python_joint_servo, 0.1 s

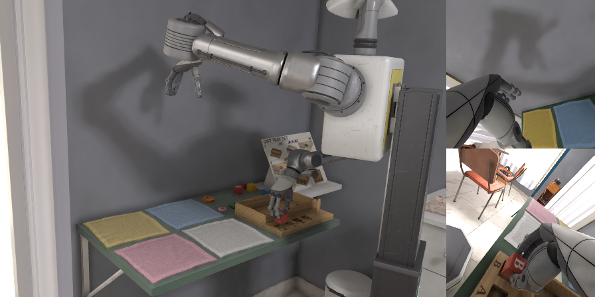R joints -3 54 -47 130 41 -48 -16, 342 -200 74, 0 0 -100, 35 94 0, 31, tips 15 26 134, 26 73 135, 7 73 135, -11 46 60. L joints 98 37 -68 83 -112 85 -114, 675 -17 528, 0 0 -100, -100 0 0, 104, tips 9 10 133, 25 -112 135, 6 -113 135, -11 -113 131. Torso joints 888. Base. Camera -195 1266 669, 47 -86 -22, -87 -49 4
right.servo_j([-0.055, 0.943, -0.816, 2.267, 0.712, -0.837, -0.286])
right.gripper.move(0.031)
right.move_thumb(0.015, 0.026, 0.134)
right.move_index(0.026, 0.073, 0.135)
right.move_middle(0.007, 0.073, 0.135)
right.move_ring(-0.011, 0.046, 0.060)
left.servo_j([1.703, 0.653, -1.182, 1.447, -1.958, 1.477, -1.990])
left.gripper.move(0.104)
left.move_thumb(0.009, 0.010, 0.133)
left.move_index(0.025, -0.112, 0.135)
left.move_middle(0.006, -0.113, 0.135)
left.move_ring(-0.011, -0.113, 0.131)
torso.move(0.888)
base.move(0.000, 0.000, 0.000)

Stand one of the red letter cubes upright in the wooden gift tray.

right.servo_j([-0.055, 0.930, -0.820, 2.246, 0.706, -0.828, -0.289])
right.gripper.move(0.016)
right.move_thumb(0.017, 0.045, 0.129)
right.move_index(0.024, 0.062, 0.132)
right.move_middle(0.006, 0.063, 0.132)
right.move_ring(-0.011, 0.045, 0.061)
